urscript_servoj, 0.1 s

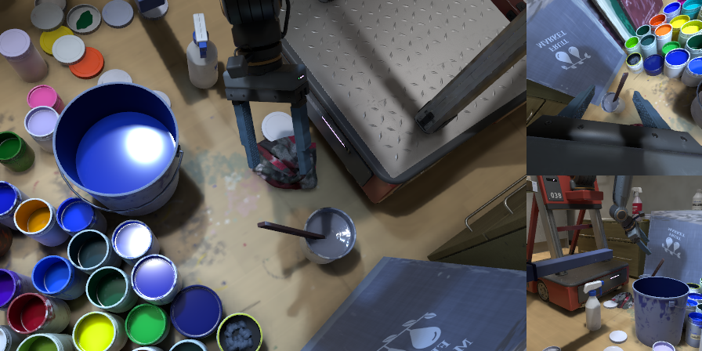R joints 11 56 138 108 50 -153, 504 130 351, 21 70 -69, 52 -67 -52, 90. Torso joints 276. Camera 739 322 1172, -23 -22 -95, -83 56 7
servoj([0.1948, 0.9785, 2.4087, 1.8888, 0.8667, -2.6630])
rq_move(75)
set_torso([0.276])

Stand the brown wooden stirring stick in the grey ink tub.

servoj([0.2053, 0.9530, 2.4205, 1.8621, 0.8607, -2.6434])
